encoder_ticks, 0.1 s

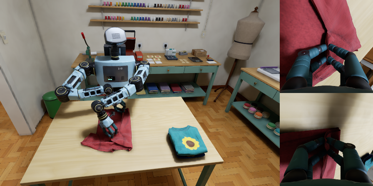R joints 68 34 -91 136 57 -68 14, 279 40 25, 7 46 -88, 0 89 46, 0, tips 19 -9 128, 19 6 129, -19 8 130, -19 -7 129. L joints 88 -14 -104 50 77 -92 -66, 535 -34 30, 21 36 -91, 61 68 41, 0, tips 19 10 130, 19 -5 129, -19 -7 129, -19 8 130. Torso joints 617. Base. Camera 1242 20 788, -84 14 -53, 14 99 4
2820,2431,1008,3593,2697,1279,2212,0,19,-9,128,19,6,129,-19,8,130,-19,-7,129,3050,1883,861,2612,2926,997,1302,0,19,10,130,19,-5,129,-19,-7,129,-19,8,130,617,0,0,2048

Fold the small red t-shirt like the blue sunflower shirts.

2822,2430,1011,3592,2701,1278,2212,0,19,9,119,19,-21,110,-19,-21,110,-19,21,110,3050,1884,861,2611,2925,998,1301,0,18,-8,120,19,20,112,-19,19,113,-19,-19,112,617,0,0,2048
